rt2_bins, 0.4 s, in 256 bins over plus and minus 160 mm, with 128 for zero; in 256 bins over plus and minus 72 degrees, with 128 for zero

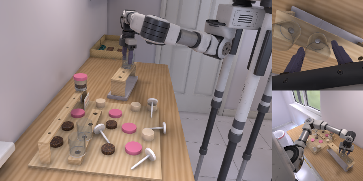R 650 -146 153, 0 0 -100, -49 87 0, 64. Base. Camera 563 1037 515, 2 -91 -42, -100 -5 7

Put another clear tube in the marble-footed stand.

0 128 131 151 128 128 128 107 128 128 128
